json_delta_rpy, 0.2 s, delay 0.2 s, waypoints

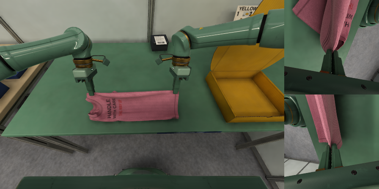R 473 -153 102, -40 0 -92, 91 3 -40, 4. L 463 227 102, -40 0 -92, -91 -3 40, 4. Base. Head 0 54. Camera 164 0 503, 58 0 -81, 0 -100 0

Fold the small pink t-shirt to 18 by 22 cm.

{"right": {"position": {"x": 11.8, "y": 0.1, "z": -11.7}, "rotation": {"roll": 0.0, "pitch": -2.9, "yaw": -0.1}, "grip": 0.05}, "left": {"position": {"x": 11.7, "y": 1.0, "z": -11.6}, "rotation": {"roll": 0.1, "pitch": -2.7, "yaw": 0.0}, "grip": 0.04}, "head": {"pan": -0.2, "tilt": -0.1}}
